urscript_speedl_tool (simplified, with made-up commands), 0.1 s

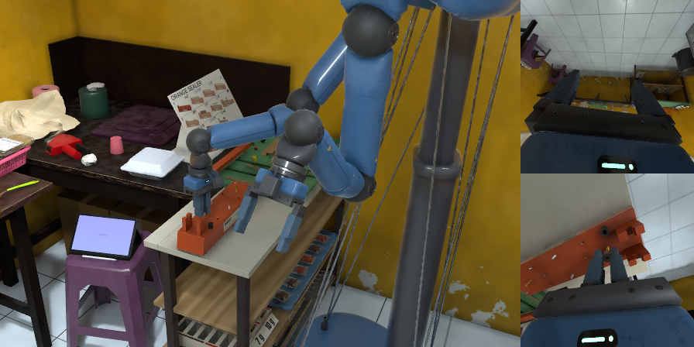R -157 827 1396, 0 100 0, -63 0 -77, 16. L 12 577 883, -35 82 -44, 78 0 -62, 94. Base. Camera 932, 1 45 89, 100 -2 0

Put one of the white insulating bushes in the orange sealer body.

right: speedl(in_tool([0.004, 0.003, 0.007, -0.03, -0.02, 0.00]), a=5)
right: rq_move(255)
left: speedl(in_tool([0.000, 0.000, 0.000, 0.00, 0.00, 0.00]), a=5)
left: rq_move(0)
set_base([0.000, 0.000, 0.00])
